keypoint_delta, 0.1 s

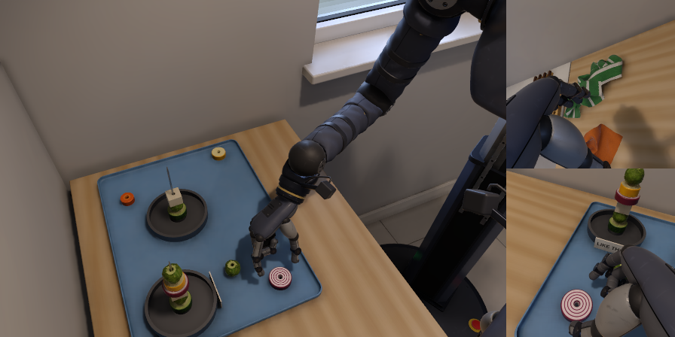R 49 732 417, 18 88 -44, -92 0 -39, 40, tips 15 9 125, 15 84 126, 6 43 74, -10 40 66, -21 39 60. L 240 496 138, 0 100 0, 67 0 75, 96, tips 15 12 123, 21 -106 124, 4 -106 125, -13 -107 122, -28 -104 102. Base. Camera 1642, 0 73 68, 100 0 0

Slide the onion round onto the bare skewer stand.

R502517493496501498505501502t500503500i500498500m500500499r500500500l500500500 L500500500 B500500500
